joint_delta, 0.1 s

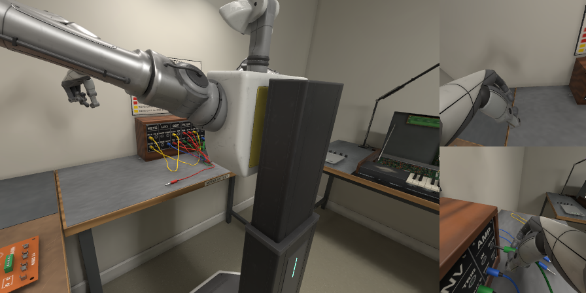R joints 103 52 -118 107 -114 84 2, 614 -289 133, 49 -3 -87, -6 -100 0, 0, tips 18 40 122, 19 63 124, 7 49 67, -11 47 60. L joints 135 108 -122 123 -98 64 -106, 500 375 335, 12 -23 -97, -89 -47 0, 5, tips 17 -35 122, 18 -66 124, 7 -47 80, -11 -43 71. Torso joints 749. Base. Camera -347 495 451, 70 -64 -32, -65 -75 6

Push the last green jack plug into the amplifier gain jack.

R499498501491500497493500t501513495i502487494m500499500r500500500 L500500500500500500500499t500500500i500500500m500500500r500500500 B500500500
